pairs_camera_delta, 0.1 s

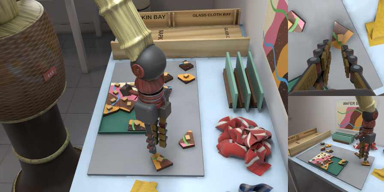R 33 135 924, 8 76 64, -52 58 -62, 22. Camera 768, -9 -77 -64

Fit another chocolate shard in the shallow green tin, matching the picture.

position x=+7 y=+12 z=-10 rotation rx=-0.6 ry=-1.8 rz=-1.9
